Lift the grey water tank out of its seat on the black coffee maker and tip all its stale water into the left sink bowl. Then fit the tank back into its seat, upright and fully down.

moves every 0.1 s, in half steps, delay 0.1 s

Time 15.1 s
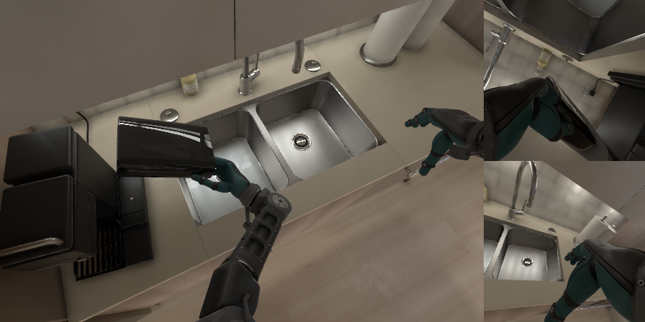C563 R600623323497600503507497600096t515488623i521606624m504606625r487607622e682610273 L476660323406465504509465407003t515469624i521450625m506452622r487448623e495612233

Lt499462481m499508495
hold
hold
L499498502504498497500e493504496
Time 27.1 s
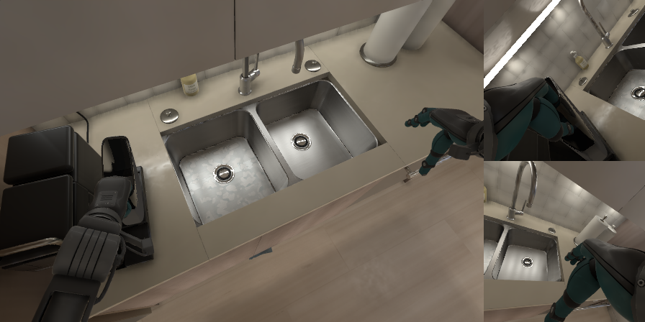C563 R600623323497600503507497600096t515488623i521606624m504606625r487607622e682609273 L439649301479596519504521402003t515469625i521450625m504453622r488450623e441601177

L476496499502500483500
L462498496505496478500
L455502494505494473500
L460504495505492478500
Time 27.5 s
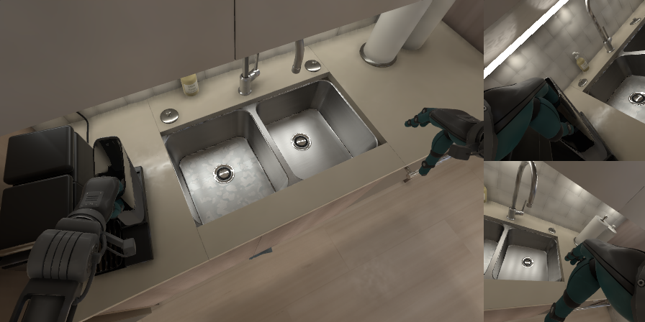C563 R600623323497600503507497600096t515488623i521606624m504606625r487607622e682609273 L434649301491597521508521403003t515469625i521450625m504453622r488451623e441602177

L472506497503492486500
L488504498
L494502499501498498500
hold
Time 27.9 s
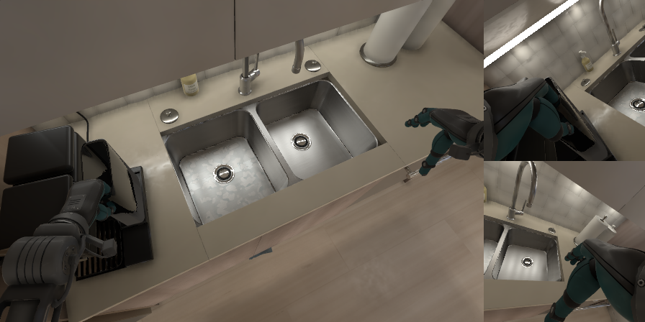C563 R600623323497600503507497600096t515488623i521606624m504606625r487607622e682609273 L430649300499598522513522403003t515469625i521450625m504453622r488450623e441603176

hold
hold
hold
hold
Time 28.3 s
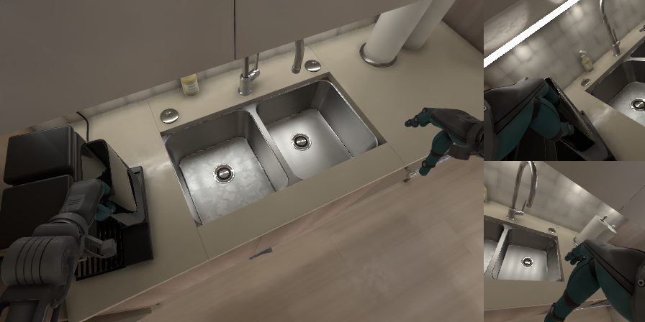C563 R600623323497600503507497600096t515488623i521606624m504606625r487607622e682609273 L429649300499598522514522403003t515469625i521450625m504453622r488450623e441603176

hold
hold
hold
hold
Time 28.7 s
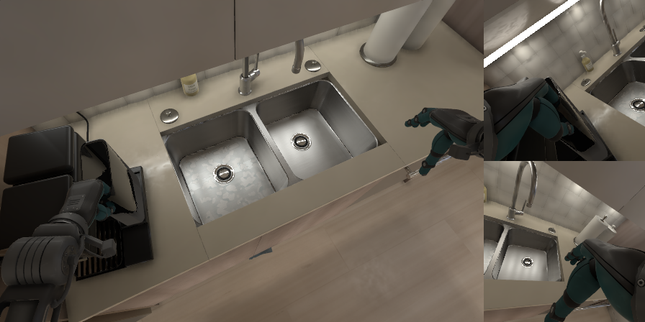C563 R600623323497600503507497600096t515488623i521606624m504606625r487607622e682609273 L429649300499598522514522403003t515469625i521450625m504453622r488450623e441603176

hold
hold
hold
hold
